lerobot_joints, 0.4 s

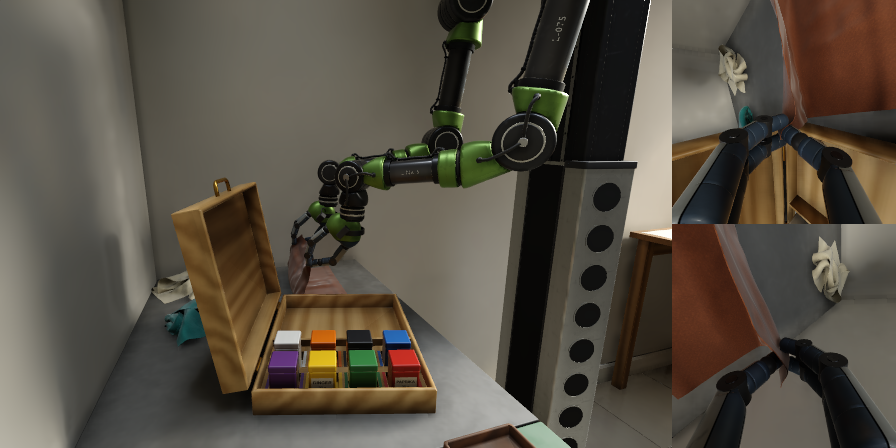R joints 3 0 82 0 -79 -3, 559 -244 108, 69 -1 -72, 72 -1 69, 0, tips 0 -4 146, 12 4 148, -12 6 147. L joints -32 3 81 -1 -80 17, 516 -11 118, 67 -17 -72, -70 17 -69, 0, tips 0 3 145, 12 -4 147, -12 -3 146. Torso joints 832. Base. Camera 530 827 399, -8 -97 -22, -100 9 0
{"right_j1.pos": 3.3, "right_j2.pos": 0.4, "right_j3.pos": 82.4, "right_j4.pos": 0.3, "right_j5.pos": -79.1, "right_j6.pos": -2.7, "right_grip.pos": 0, "right_thumb_x.pos": 0.0, "right_thumb_y.pos": -3.6, "right_thumb_z.pos": 146.1, "right_index_x.pos": 11.5, "right_index_y.pos": 3.8, "right_index_z.pos": 148.0, "right_middle_x.pos": -11.5, "right_middle_y.pos": 6.0, "right_middle_z.pos": 146.7, "left_j1.pos": -31.5, "left_j2.pos": 2.7, "left_j3.pos": 81.4, "left_j4.pos": -0.8, "left_j5.pos": -80.4, "left_j6.pos": 17.5, "left_grip.pos": 0, "left_thumb_x.pos": 0.0, "left_thumb_y.pos": 3.1, "left_thumb_z.pos": 145.4, "left_index_x.pos": 11.5, "left_index_y.pos": -3.8, "left_index_z.pos": 147.5, "left_middle_x.pos": -11.5, "left_middle_y.pos": -2.6, "left_middle_z.pos": 146.3, "t1.pos": 832.3, "forward.pos": 0.0, "left.pos": 0.0, "turn_left.pos": 0.0}

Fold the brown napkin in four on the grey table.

{"right_j1.pos": 4.9, "right_j2.pos": -1.4, "right_j3.pos": 81.5, "right_j4.pos": 0.1, "right_j5.pos": -79.2, "right_j6.pos": -3.4, "right_grip.pos": 0, "right_thumb_x.pos": 0.0, "right_thumb_y.pos": 14.4, "right_thumb_z.pos": 136.4, "right_index_x.pos": 11.5, "right_index_y.pos": -11.9, "right_index_z.pos": 140.2, "right_middle_x.pos": -11.5, "right_middle_y.pos": -7.1, "right_middle_z.pos": 140.5, "left_j1.pos": -35.1, "left_j2.pos": 1.7, "left_j3.pos": 79.6, "left_j4.pos": 0.1, "left_j5.pos": -80.0, "left_j6.pos": 22.3, "left_grip.pos": 0, "left_thumb_x.pos": 0.0, "left_thumb_y.pos": -13.6, "left_thumb_z.pos": 136.3, "left_index_x.pos": 11.5, "left_index_y.pos": 11.4, "left_index_z.pos": 139.9, "left_middle_x.pos": -11.5, "left_middle_y.pos": 9.1, "left_middle_z.pos": 140.8, "t1.pos": 832.3, "forward.pos": 0.0, "left.pos": 0.0, "turn_left.pos": 0.0}
